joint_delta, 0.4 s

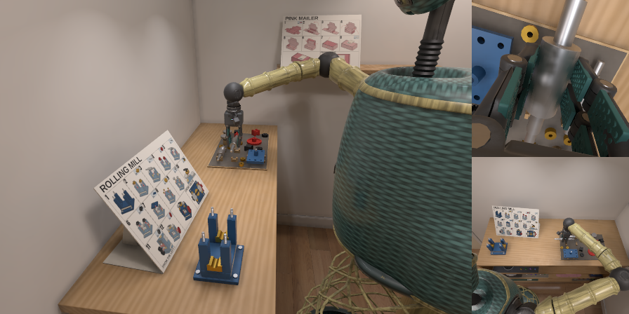R joints 107 48 69 109 98 79 -58, 714 -203 130, 0 0 -100, 90 43 0, 33. Torso joints 655. Base. Camera 49 771 624, 50 -75 -44, -83 -55 -1

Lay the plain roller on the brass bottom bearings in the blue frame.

R504433526565510498630490 T501 B500500500
